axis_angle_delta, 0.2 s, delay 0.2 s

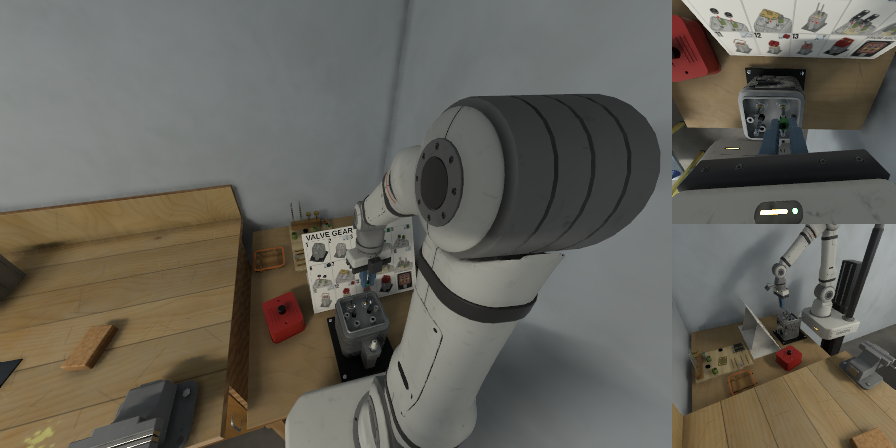R 366 -38 245, -12 -1 -99, 16 -99 0, 13. Base. Camera 6 132 785, 75 -16 -64, -21 -98 0

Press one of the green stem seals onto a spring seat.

position: -1.3 -0.2 -2.6; rotation: -0.24 0.97 -0.05 0.8; gripper: 0.0
base: 0.0 0.0 0.0
